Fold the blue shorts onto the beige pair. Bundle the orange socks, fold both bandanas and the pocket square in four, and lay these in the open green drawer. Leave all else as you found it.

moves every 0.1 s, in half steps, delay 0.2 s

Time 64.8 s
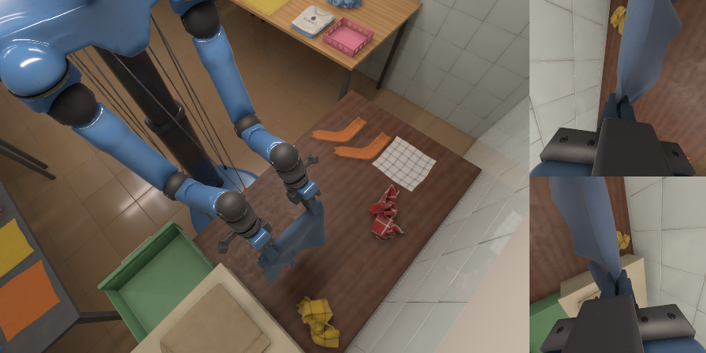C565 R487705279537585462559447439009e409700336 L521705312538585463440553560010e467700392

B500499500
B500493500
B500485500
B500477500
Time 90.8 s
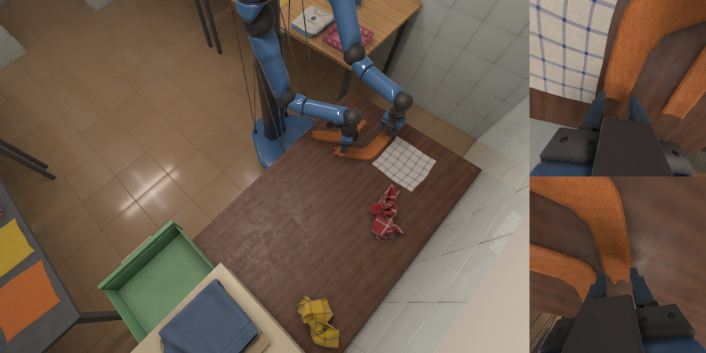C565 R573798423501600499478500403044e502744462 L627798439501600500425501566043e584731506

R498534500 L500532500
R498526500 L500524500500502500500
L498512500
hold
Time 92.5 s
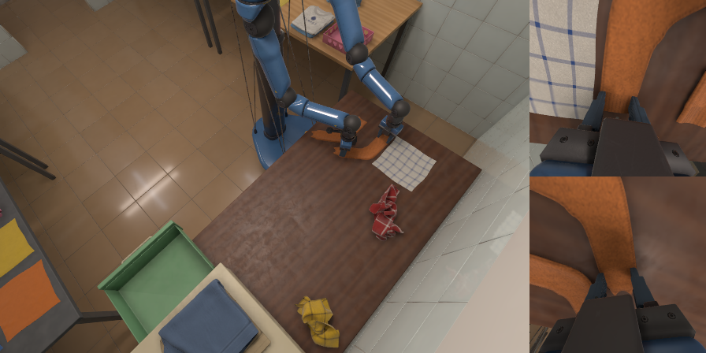C565 R573806423500600500478500402044e503744461 L627807439500600500430500571043e586729504

R500504500
L500506500
hold
R500502500500500500490 L500506502500500500491
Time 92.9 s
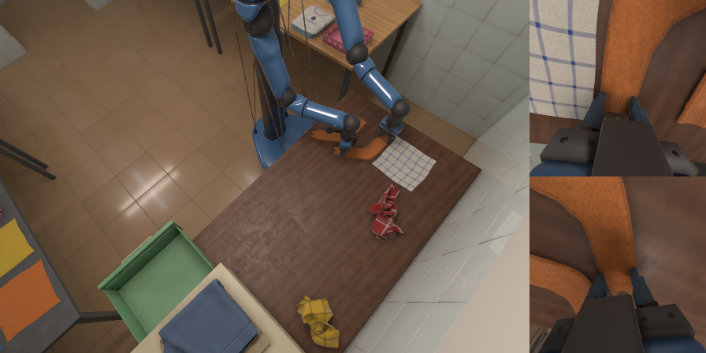C565 R573807423500600500478500402044e503744462 L627807439500600500430500571043e586729504

R500504500500500500490
R502504500500500500490
hold
R500504500
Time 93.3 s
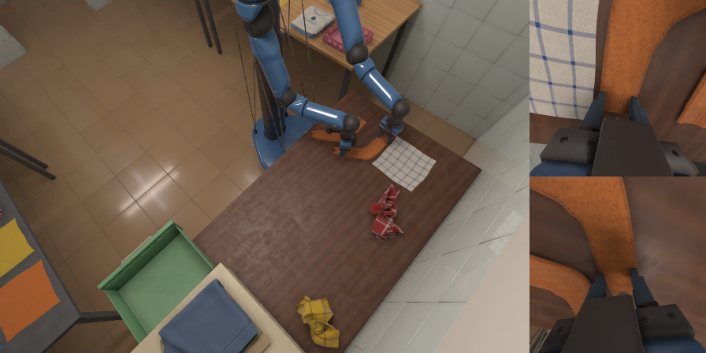C565 R573807423501600500478500402034e503744462 L627807439500600500430500571040e586729504

hold
R500504500500500502494 L500506500500500500493
hold
R500504500500500500494
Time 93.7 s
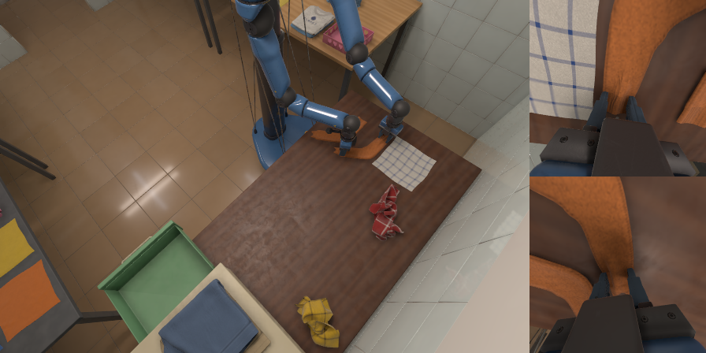C565 R573807423500600500478500402035e503744462 L627807439500600500430500571028e586729504

hold
hold
L500508500
R500504500502500500492 L500508500500500500493
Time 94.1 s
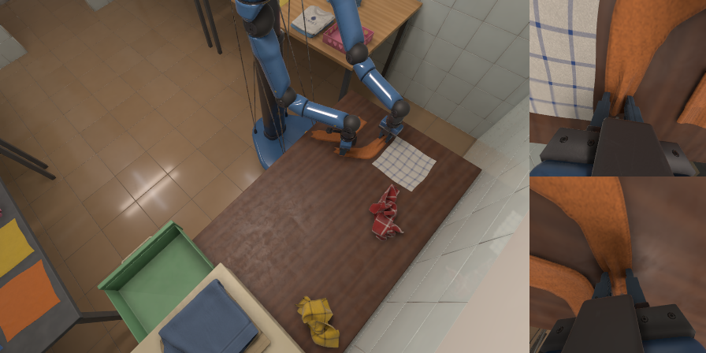C565 R573807423500600500478500402029e503744462 L627807439500600500430500571028e586729504

L500506502
L500506502500500500493
hold
R500506500
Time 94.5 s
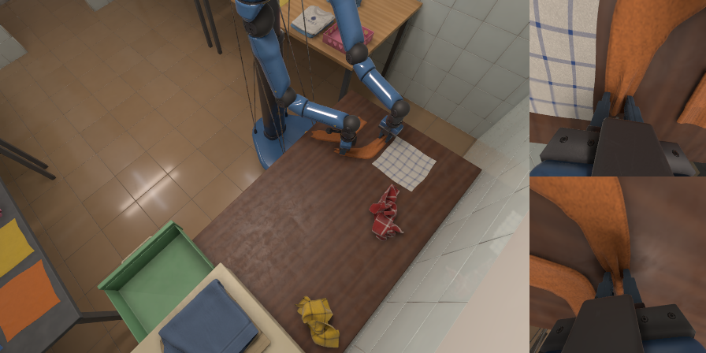C565 R573807423501600500478500402021e503744462 L627807439500600499430501571028e586729504

hold
R500504500 L500508500
hold
R500504500500500502492 L500506500502500500492
hold
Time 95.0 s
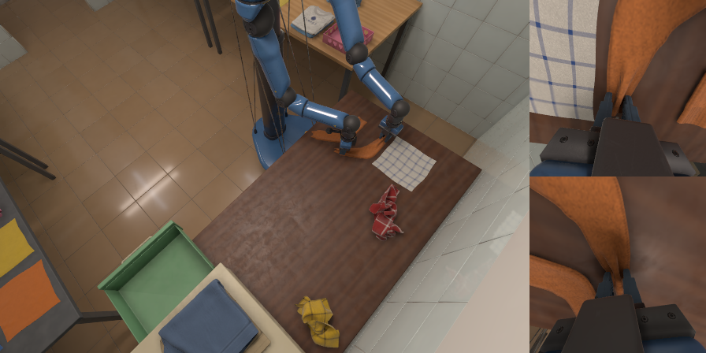C565 R573807423501600500478500402021e503744462 L627807439500600499430501571021e586729504

hold
R500504500
hold
hold
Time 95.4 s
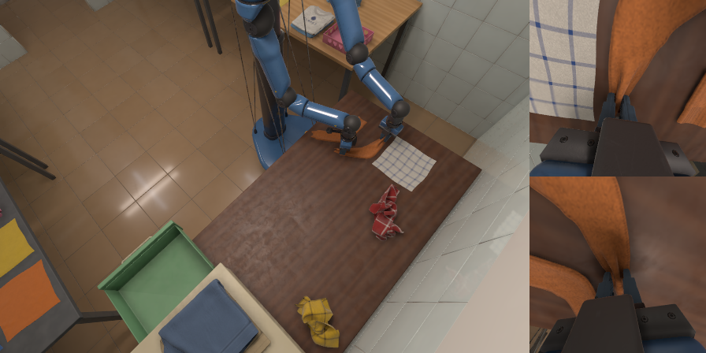C565 R573807423500600500478500402016e503744461 L627807439500600500430500571013e586729504

R500506500500500500495 L498506502500500502495
hold
R500504500 L500506500500500500495
hold
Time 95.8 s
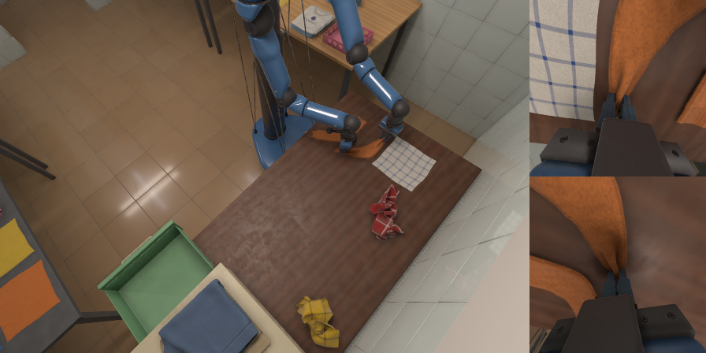C565 R573807423500600500478500402007e503744462 L627807439500600500430500571013e586729504

hold
hold
R500504500500500500495 L500506502500500500495
hold
hold
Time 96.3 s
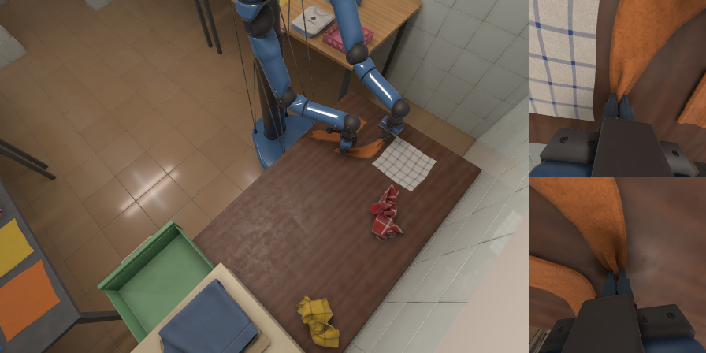C565 R573807423500600500478500402007e503744462 L627807439500600500430500571004e586729504

R500506500
hold
R500504500 L500504500
hold
L500506500
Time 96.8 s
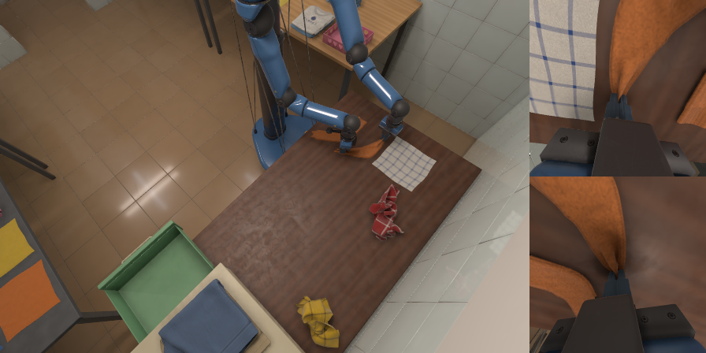C565 R573807423500600500478500402004e503744462 L627807439500600500430500571003e586729504

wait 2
R500494500 L500494502
R498480500 L498480502
R498464502 L498464502
R496450504502498500500 L496452504
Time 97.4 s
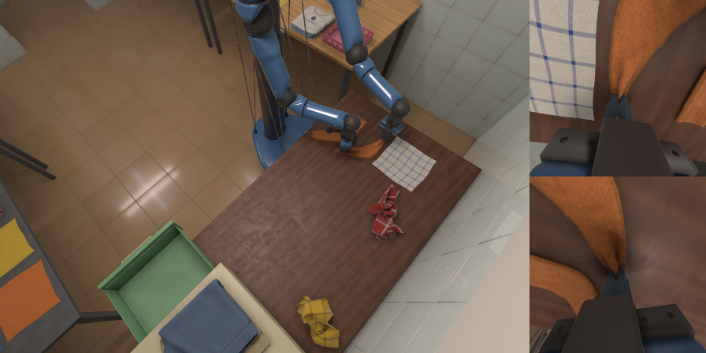C565 R573805423500600500478500402004e503744462 L627805439500600500430500571003e585730505

R492446507 L493448509
R487448509 L489448511
R481454513 L481454515
R475460518500500502500 L473460518
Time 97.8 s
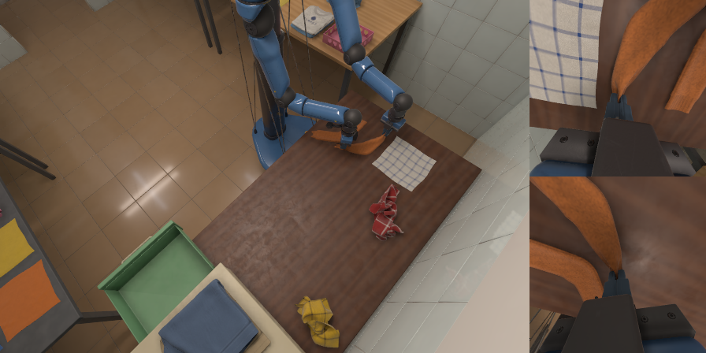C565 R571794424501600501479501402004e501744462 L626794440500600500430501571003e583732508

R467468522 L465468522502500502500
R464472527 L464472525
R460484529 L460484529
R458496531 L458496531
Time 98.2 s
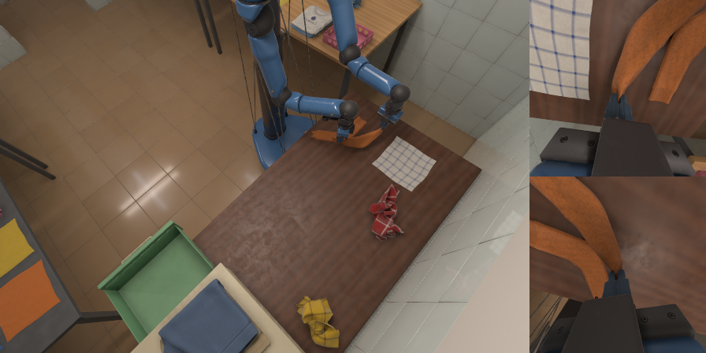C565 R564786429500600500479500402004e496746466 L619786445500600500430500571003e578736513

R458504533 L458504531
R460510531 L460510531
R467514522 L470514524
R479512516 L479512516
